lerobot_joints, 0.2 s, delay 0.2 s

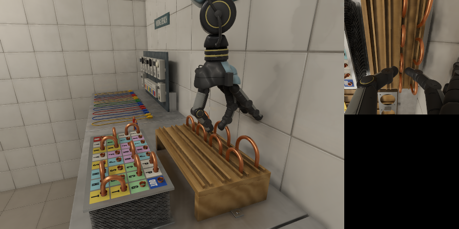R joints 8 72 -9 80 19 27 -28, 798 -178 173, 5 0 -100, 100 0 5, 16, tips 0 -21 176, 30 125 157, 0 19 178, -30 123 159. Torso joints 930. Camera 512 -628 382, 31 89 -32, 94 -33 -2
{"j1.pos": 8.0, "j2.pos": 72.2, "j3.pos": -8.7, "j4.pos": 79.8, "j5.pos": 19.5, "j6.pos": 26.6, "j7.pos": -27.8, "grip.pos": 11, "thumb_x.pos": 0.0, "thumb_y.pos": -20.8, "thumb_z.pos": 175.6, "index_x.pos": 30.3, "index_y.pos": 124.9, "index_z.pos": 156.7, "middle_x.pos": 0.0, "middle_y.pos": 18.8, "middle_z.pos": 177.9, "ring_x.pos": -30.3, "ring_y.pos": 123.0, "ring_z.pos": 158.6, "t1.pos": 930.3}

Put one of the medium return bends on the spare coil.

{"j1.pos": 8.1, "j2.pos": 72.4, "j3.pos": -8.6, "j4.pos": 79.7, "j5.pos": 19.5, "j6.pos": 26.1, "j7.pos": -27.9, "grip.pos": 11, "thumb_x.pos": 0.0, "thumb_y.pos": -20.2, "thumb_z.pos": 175.6, "index_x.pos": 30.3, "index_y.pos": 125.7, "index_z.pos": 155.9, "middle_x.pos": 0.0, "middle_y.pos": 18.3, "middle_z.pos": 178.0, "ring_x.pos": -30.3, "ring_y.pos": 124.9, "ring_z.pos": 156.7, "t1.pos": 930.3}
